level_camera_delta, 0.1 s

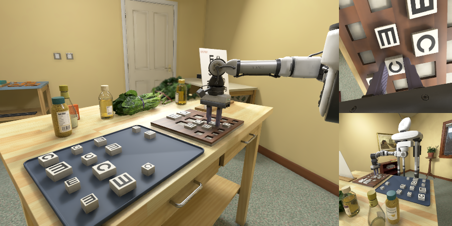R 186 255 726, 0 100 0, -75 0 66, 30. Base. Camera 288, 0 29 96, 100 -1 0

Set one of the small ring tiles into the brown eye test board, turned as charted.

R500500500500500500510
